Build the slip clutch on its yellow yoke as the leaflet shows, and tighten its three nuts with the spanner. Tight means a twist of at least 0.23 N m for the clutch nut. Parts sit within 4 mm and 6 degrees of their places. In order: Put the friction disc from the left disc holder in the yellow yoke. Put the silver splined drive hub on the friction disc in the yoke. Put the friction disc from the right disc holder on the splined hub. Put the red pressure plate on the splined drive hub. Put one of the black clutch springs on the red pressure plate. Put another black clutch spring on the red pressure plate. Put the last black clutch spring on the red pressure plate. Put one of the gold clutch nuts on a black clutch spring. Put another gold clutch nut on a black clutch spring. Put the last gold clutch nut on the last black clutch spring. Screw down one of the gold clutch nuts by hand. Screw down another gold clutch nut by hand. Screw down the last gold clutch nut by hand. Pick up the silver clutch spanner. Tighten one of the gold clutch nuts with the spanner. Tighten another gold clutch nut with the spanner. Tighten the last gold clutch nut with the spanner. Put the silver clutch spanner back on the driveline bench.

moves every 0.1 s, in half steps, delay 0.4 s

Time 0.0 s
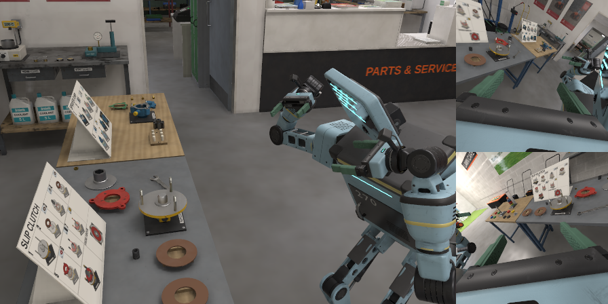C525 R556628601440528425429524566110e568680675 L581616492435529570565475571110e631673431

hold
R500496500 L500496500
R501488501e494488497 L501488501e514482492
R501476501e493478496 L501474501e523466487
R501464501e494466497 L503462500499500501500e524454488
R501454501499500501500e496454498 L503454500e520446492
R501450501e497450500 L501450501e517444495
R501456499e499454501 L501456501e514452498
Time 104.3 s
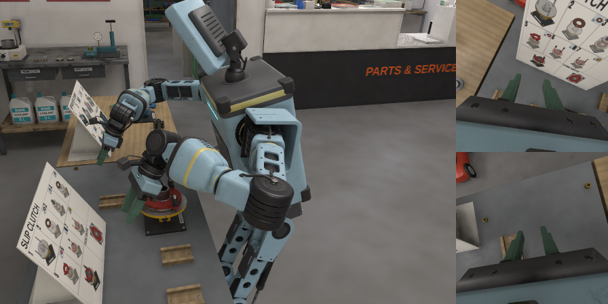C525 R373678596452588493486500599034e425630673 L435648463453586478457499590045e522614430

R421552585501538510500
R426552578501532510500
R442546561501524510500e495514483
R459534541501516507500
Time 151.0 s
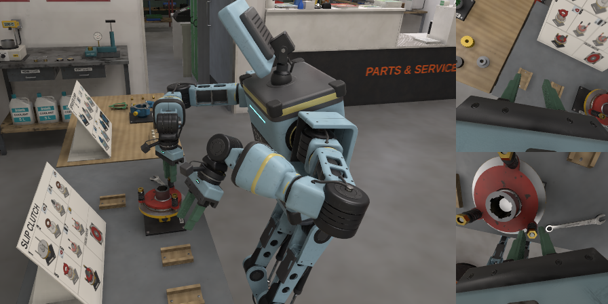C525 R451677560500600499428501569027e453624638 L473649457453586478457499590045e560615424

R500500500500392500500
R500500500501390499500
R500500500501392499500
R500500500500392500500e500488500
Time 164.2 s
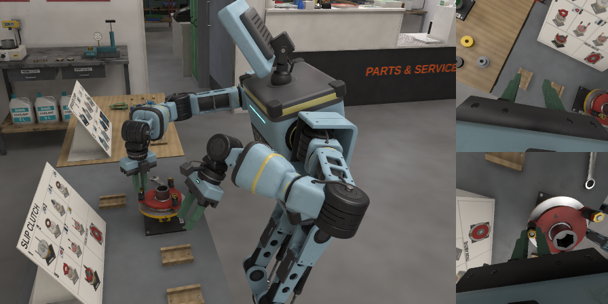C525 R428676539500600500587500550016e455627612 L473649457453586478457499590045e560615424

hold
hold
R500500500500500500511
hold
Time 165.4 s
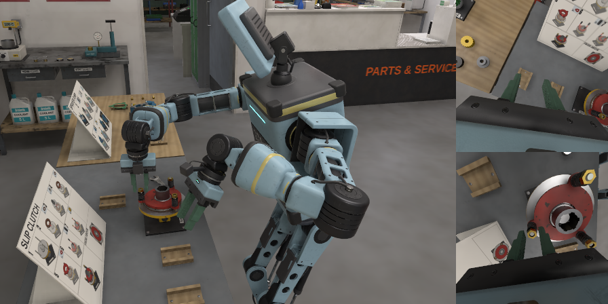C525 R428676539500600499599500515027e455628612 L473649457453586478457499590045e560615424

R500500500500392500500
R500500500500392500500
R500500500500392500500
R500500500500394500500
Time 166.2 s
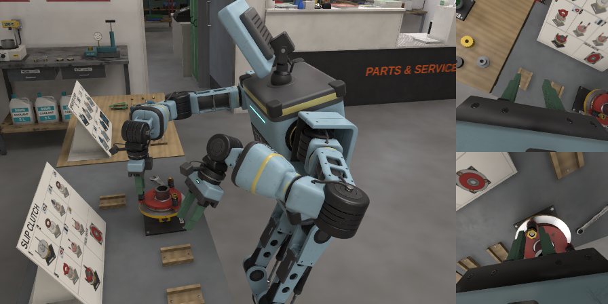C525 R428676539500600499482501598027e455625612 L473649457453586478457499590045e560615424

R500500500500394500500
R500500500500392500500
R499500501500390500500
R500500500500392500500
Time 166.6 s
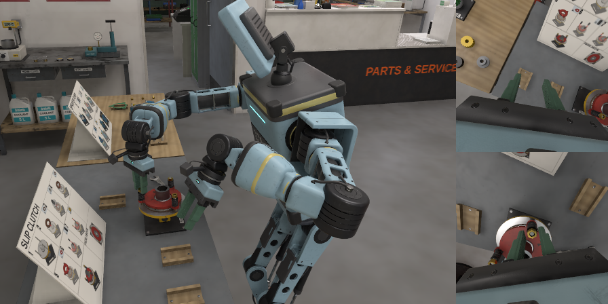C525 R428676539500600500422500562027e455624612 L473649457453586478457499590045e560615424

R500500500500392500500
R500500500501394499500
R500500500501394499500
R500500500500392500500
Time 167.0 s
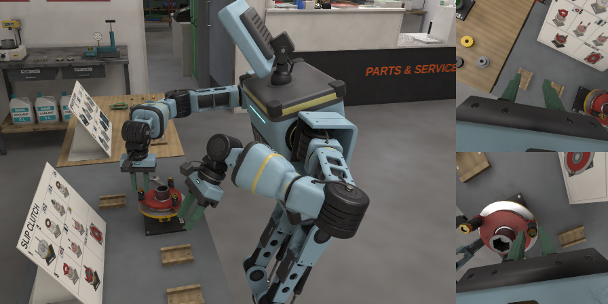C525 R428676539500600499401500487027e455623612 L473649457453586478457499590045e560615424

R500500500500392500500
R500500500501392499500
R500500500501392499500
R500500500500392500500
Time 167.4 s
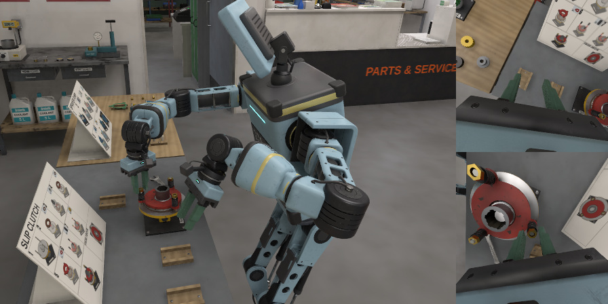C525 R428676539500600499449500414027e455622612 L473649457453586478457499590045e560615424

R500500500500400500500
R500500500500438500500
R500500500500478500500
hold
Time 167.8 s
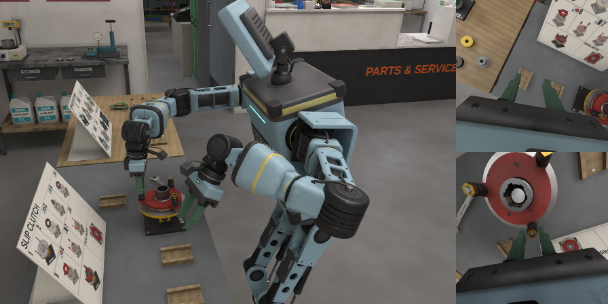C525 R428676539500600500517500402027e455622612 L473649457453586478457499590045e560615424

R500500500500500500486
hold
hold
hold
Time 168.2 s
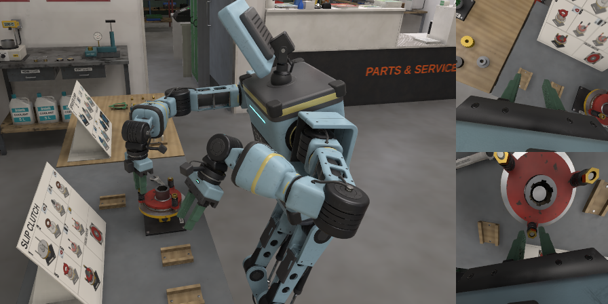C525 R428676539500600499561499421027e454621612 L473649457453586478457499590045e560615424

R500500500500508500500
R500500500500546500500
R500500500500586500500
R500500500500604500500
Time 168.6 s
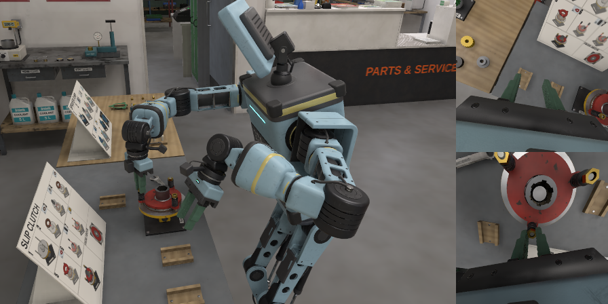C525 R428676539500600499561499421016e454621612 L473649457453586478457499590045e560615424

R500500500500608500500
R500500500500608500500
R500500500500608500500
R499500501499608501500
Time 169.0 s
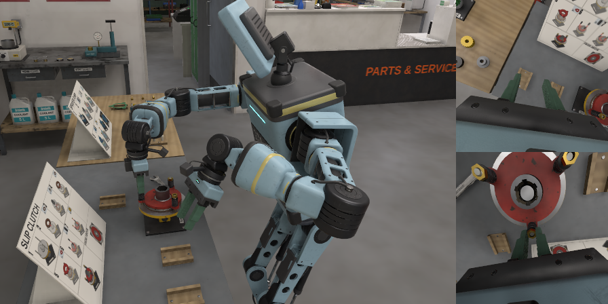C525 R428676539500600499513499401016e455622612 L473649457453586478457499590045e560615424

R499500501499608501500
R499500501500608500500
R500500500500606500500
R500500500499608501500
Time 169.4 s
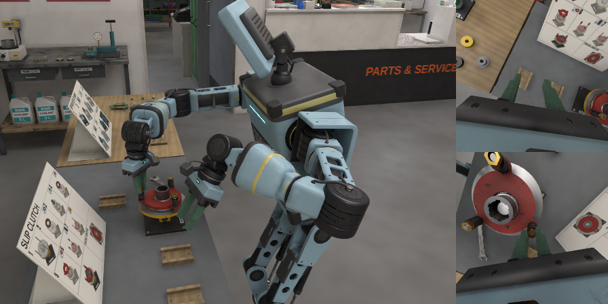C525 R428676539500600499438500422016e455622612 L473649457453586478457499590045e560615424

R500500500499608501500
R500500500500610500500
R500500500500608500500
R500500500500608500500
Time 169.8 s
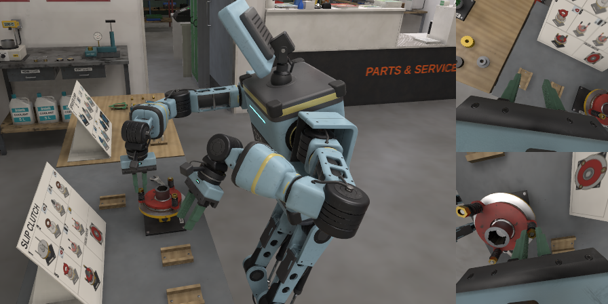C525 R428676539500600499400500490016e455623612 L473649457453586478457499590045e560615424

R500500500500608500500
R500500500500608500500
R500500500500608500500
R500500500501610501500
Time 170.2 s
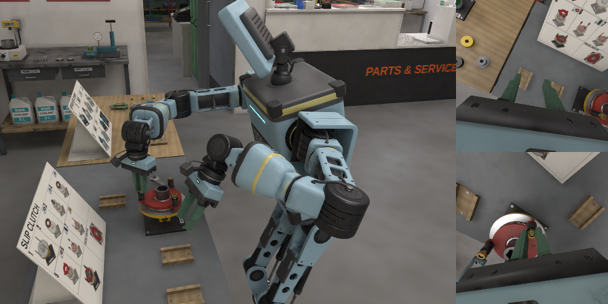C525 R428676539500600499424501565016e455624612 L473649457453586478457499590045e560615424

R500500500501608501500
R500500500499608501500
R500500500499608501500
R500500500500608500500
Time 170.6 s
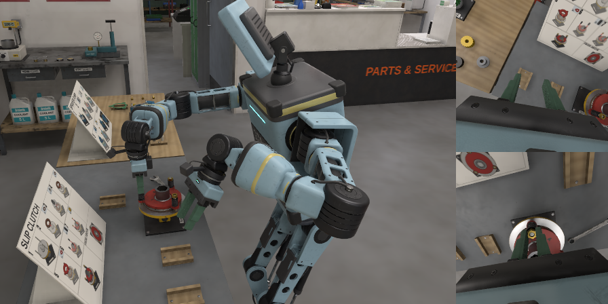C525 R428676539500600500496500600016e455625612 L473649457453586478457499590045e560615424

R500500500500606500500
R500500500499608501500
R500500500499602501500
R500500500500564500500
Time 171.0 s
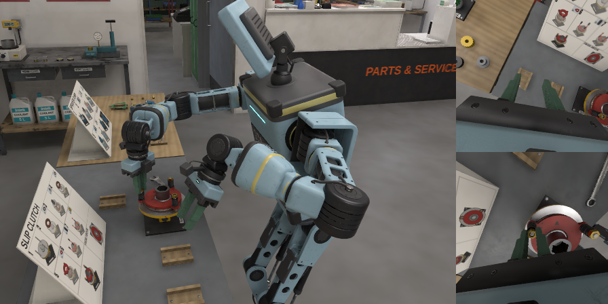C525 R428676539500600499561500579016e455626612 L473649457453586478457499590045e560615424

hold
hold
R500500500500500500500
hold
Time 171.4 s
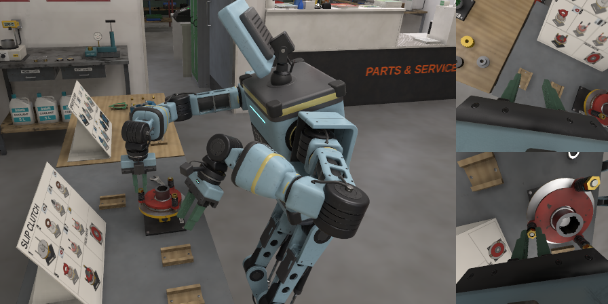C525 R428677539500600499599500514016e455627612 L473649457453586478457499590045e560615424

R500500500500500500511
hold
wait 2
R500500500500492500500
R500500500500456500500
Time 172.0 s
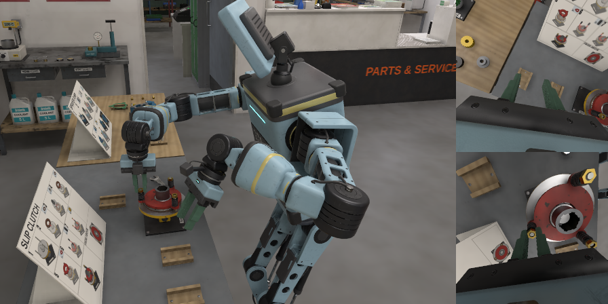C525 R428677539500600499599500513022e455627612 L473649457453586478457499590045e560615424

R500500500500416500500
R500500500500396500500
R500498500500392500500
R500498500500392500500
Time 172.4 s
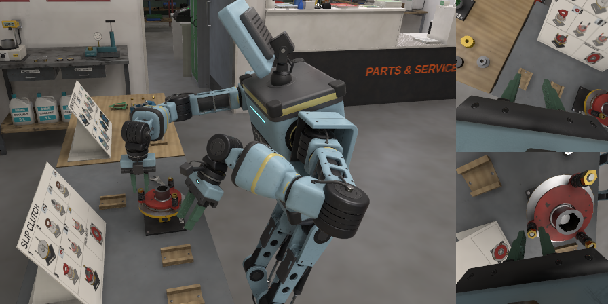C525 R428677539500600499598500519027e455627612 L473649457453586478457499590045e560615424

R500500500500392500500
R500500500501392499500
R500500500501392499500
R500500500500394500500
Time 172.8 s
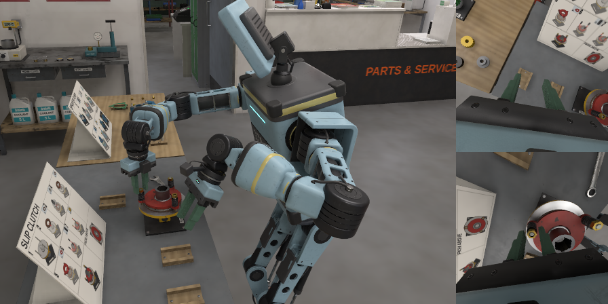C525 R428676539500600499550501587027e455626612 L473649457453586478457499590045e560615424

R500500500500394500500
R500500500500392500500
R500500500500392500500
R500500500500392500500
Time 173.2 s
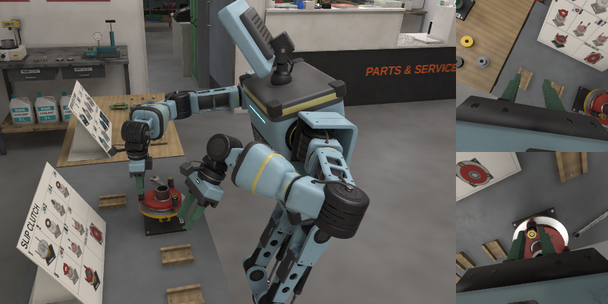C525 R428676539500600500472501596027e455625612 L473649457453586478457499590045e560615424

R500500500500394500500
R500500500500392500500
R500500500501392499500
R500500500501392499500
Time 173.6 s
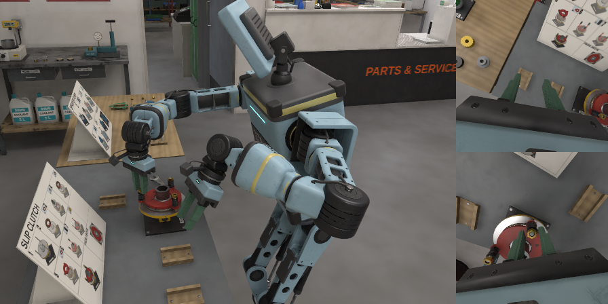C525 R428676539500600499411500546027e455624612 L473649457453586478457499590045e560615424

R500500500500392500500
R499500501500392500500
R499500501500392500500
R500500500501392499500
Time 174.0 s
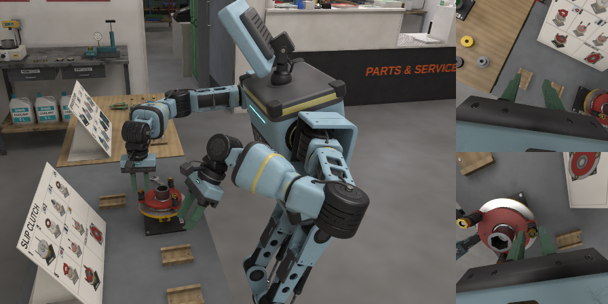C525 R428676539500600500403500478027e455623612 L473649457453586478457499590045e560615424

R500500500501392499500
R501500499500392500500
R500500500500392500500
R500500500501392499500
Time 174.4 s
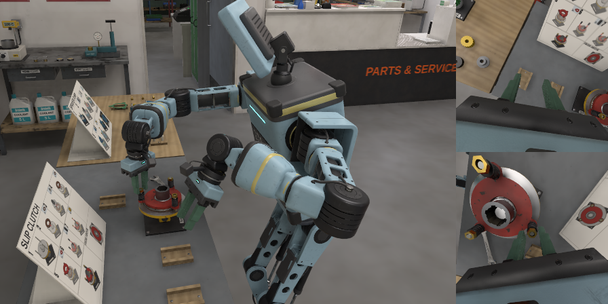C525 R428676539500600499448499414027e455622612 L473649457453586478457499590045e560615424

R500500500501400499500
R500500500500438500500
R500500500500476500500
hold
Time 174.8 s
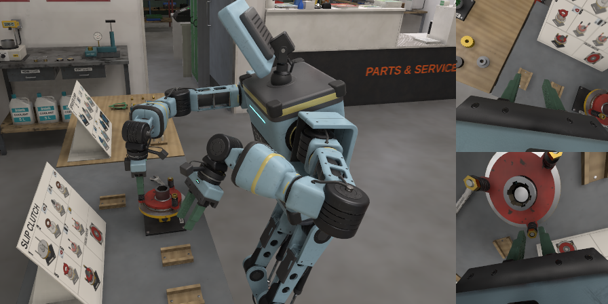C525 R428676539500600499527499404027e454622612 L473649457453586478457499590045e560615424

R500500500500500500486
hold
hold
hold
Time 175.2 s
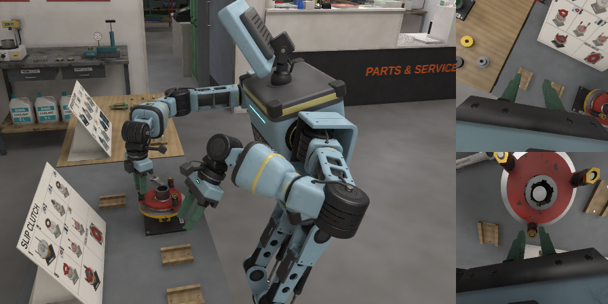C525 R428676539500600499561499421027e455621612 L473649457453586478457499590045e560615424

R500500500500508500500
R500500500500546500500
R500500500500586500500
R500500500500604500500
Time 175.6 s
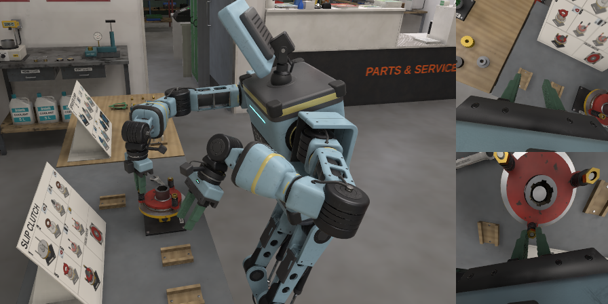C525 R428676539500600499561499421017e455621612 L473649457453586478457499590045e560615424

R500500500500608500500
R499500501499608501500
R499500501499608501500
R499500501500608500500
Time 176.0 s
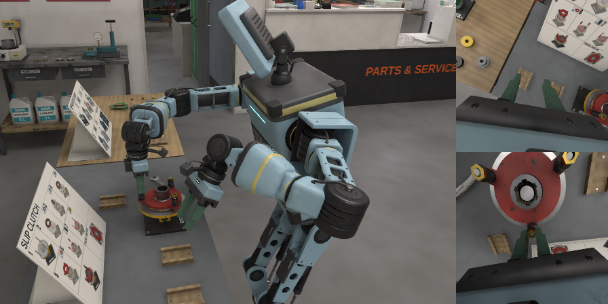C525 R428677539500600499523499403016e455622612 L473649457453586478457499590045e560615424

R499500501500608500500
R499500501500608500500
R499500501500608500500
R499500501501608501500
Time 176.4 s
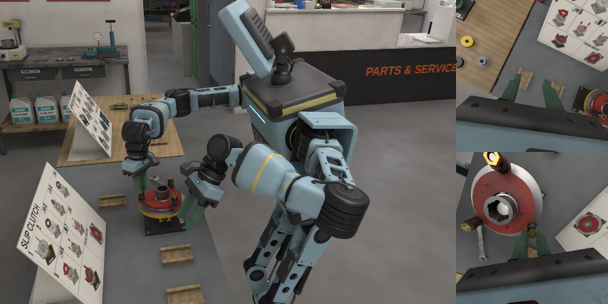C525 R428677539500600499437500422016e455622612 L473649457453586478457499590045e560615424

R499500501501610501500
R500500500499608501500
R500500500499608501500
R501500501500608500500
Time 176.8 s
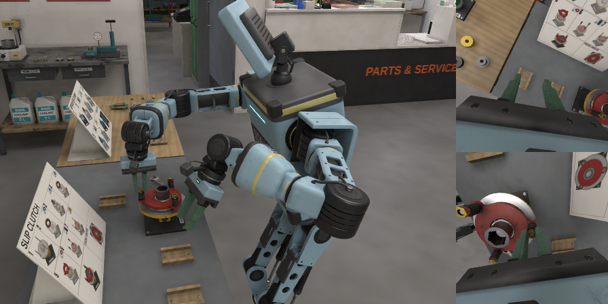C525 R428677539500600499402500481016e455623612 L473649457453586478457499590045e560615424

R501500501500608500500
R500500500500608500500
R500500500500608500500
R500500500500608500500
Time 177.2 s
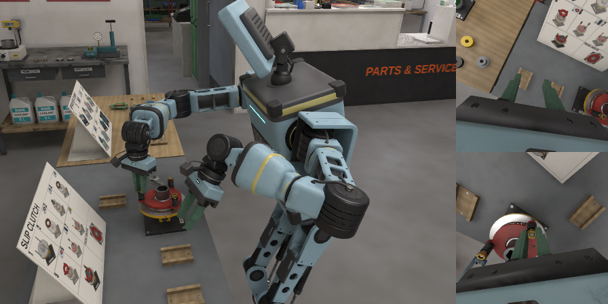C525 R428677539500600499425501566016e455624612 L473649457453586478457499590045e560615424

R500500500500610500500
R500500500500610500500
R500500500500606500500
R500500500500608503500
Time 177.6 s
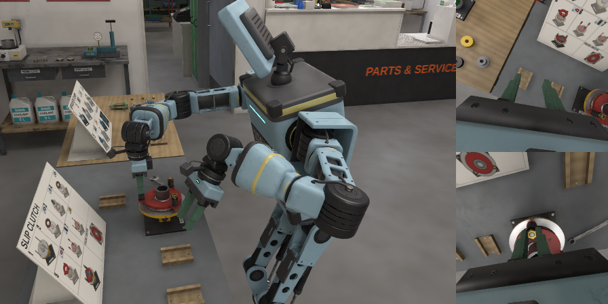C525 R428677539500600499495501600016e455625612 L473649457453586478457499590045e560615424

R500500500500610503500
R500500500500608500500
R500500500499600499500
R500500500500564500500
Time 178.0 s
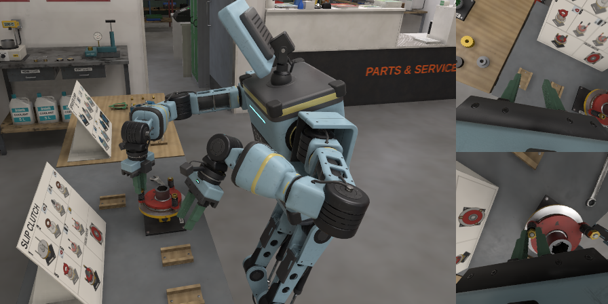C525 R428677539500600499569500572017e455626612 L473649457453586478457499590045e560615424

R500500500500522500500
hold
hold
R500500500500500500511
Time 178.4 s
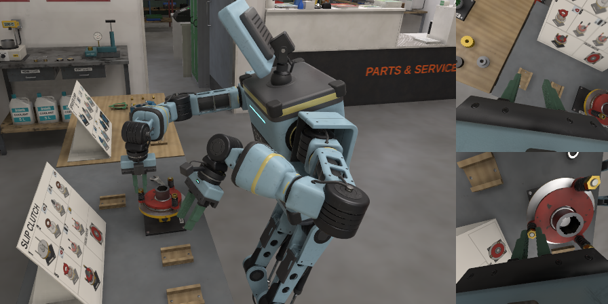C525 R428677539500600500599500514016e455627612 L473649457453586478457499590045e560615424

hold
hold
hold
R500498500500476500500
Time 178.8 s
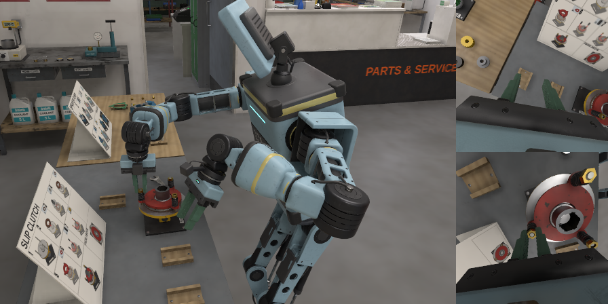C525 R428677539500600500599500512024e455627612 L473649457453586478457499590045e560615424

R500500500500432500500
R500500500500402500500
R500500500500394500500
R500500500500392500500
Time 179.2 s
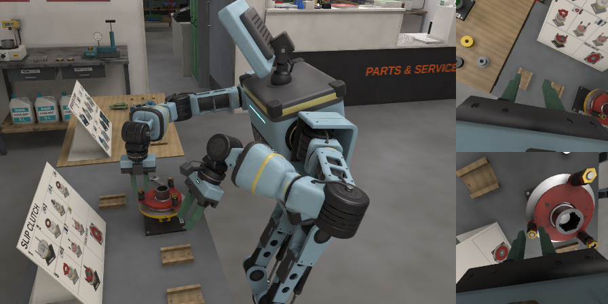C525 R428677539500600500599500514027e455627612 L473649457453586478457499590045e560615424

R500500500501392499500
R500500500501392499500
R500498500500392500500
R500500500500390500500
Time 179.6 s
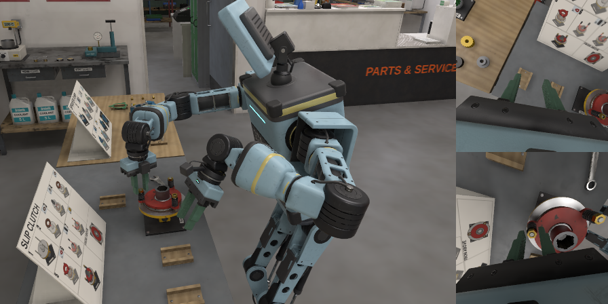C525 R428677539500600499567501575027e455626612 L473649457453586478457499590045e560615424

R500500500500392500500
R500500500500394500500
R500500500500392500500
R500500500501392499500
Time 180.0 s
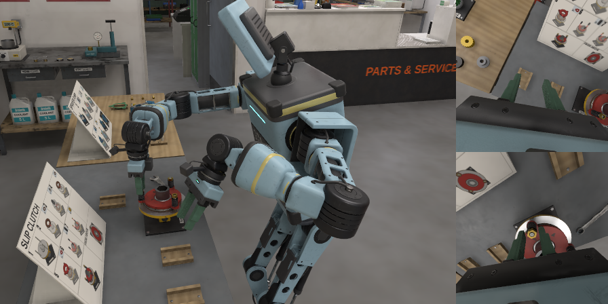C525 R428677539500600500481500598027e455624612 L473649457453586478457499590045e560615424

R500500500501392499500
R500500500500392500500
R500500500500392500500
R499500501500392500500
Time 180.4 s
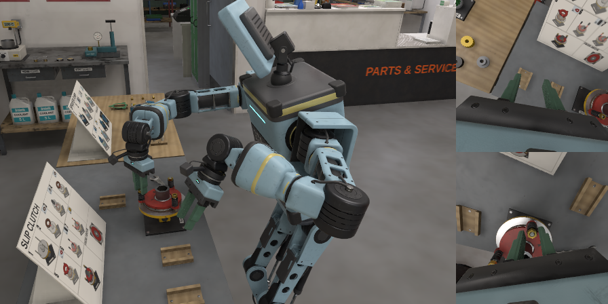C525 R428677539500600500417500555027e455624612 L473649457453586478457499590045e560615424

R500500500501392499500
R500500500501392499500
R500500500500392500500
R500500500500392500500
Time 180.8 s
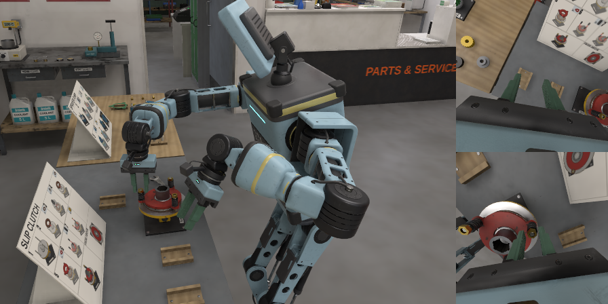C525 R428677539500600499403500478027e455623612 L473649457453586478457499590045e560615424

R500500500501392499500
R500500500501390499500
R500500500500392500500
R500500500500394500500
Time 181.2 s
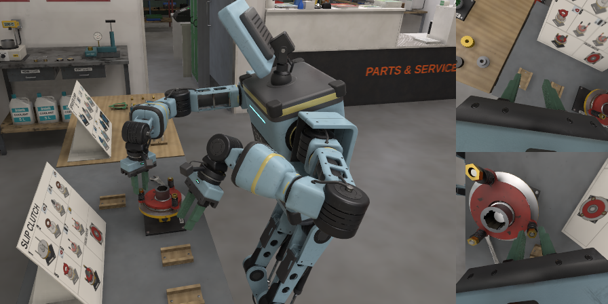C525 R428677539500600499448499415027e455622612 L473649457453586478457499590045e560615424

R500500500501392499500
R500500500501414499500
R500500500500460500500
hold
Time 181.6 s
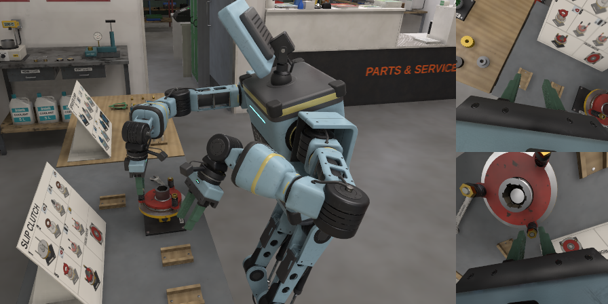C525 R428677539500600499525499403027e454622612 L473649457453586478457499590045e560615424

R500500500500500500500
R500500500500500500486
hold
hold
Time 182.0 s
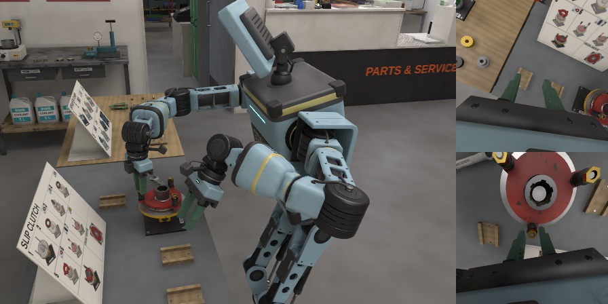C525 R428677539500600499560500420027e455621612 L473649457453586478457499590045e560615424

hold
R500500500500524500500
R500500500500568500500
R500500500500598500500
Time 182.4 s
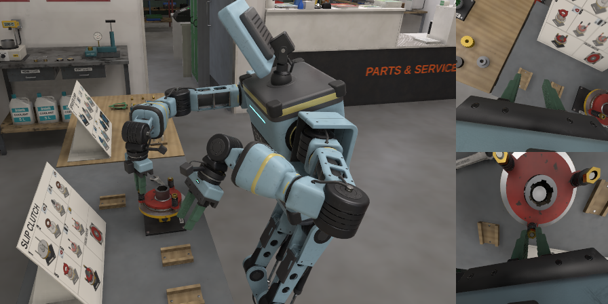C525 R428677539500600499560500420017e455621612 L473649457453586478457499590045e560615424

R500500500500606500500
R499500501499608501500
R499500501499608501500
R499500501500608500500
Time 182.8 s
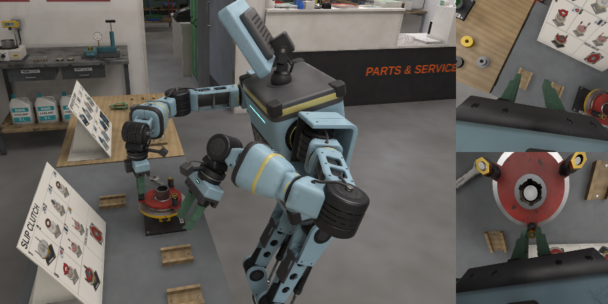C525 R428677539500600500522500402016e455622612 L473649457453586478457499590045e560615424

R499500501500608500500
R499500501500608500500
R499500501499608501500
R499500501499608501500
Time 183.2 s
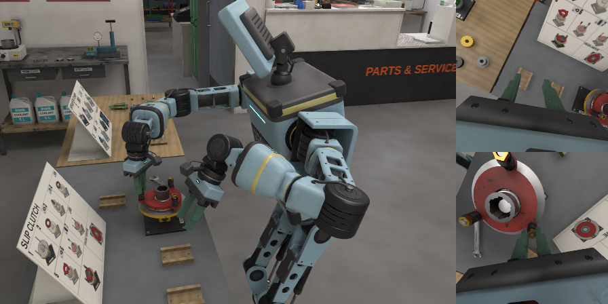C525 R428677539500600499445500417016e455622612 L473649457453586478457499590045e560615424

R499500501500606500500
R499500501500608500500
R501500501500608500500
R501500501500608500500
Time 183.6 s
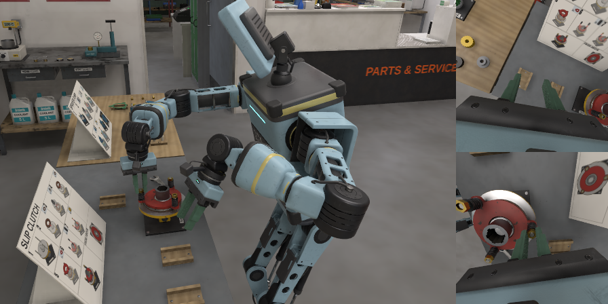C525 R428677539500600499402500482016e455623612 L473649457453586478457499590045e560615424

R501500501500606500500
R501500501500608500500
R501500501500608500500
R501500501500608500500
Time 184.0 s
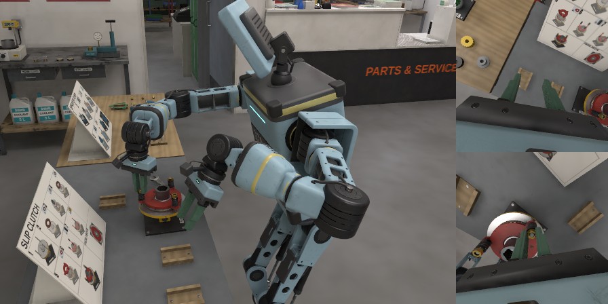C525 R428677539500600499419501558016e455624612 L473649457453586478457499590045e560615424

R500500500500608500500
R500500500500608500500
R500500500500608500500
R500500500500608500500
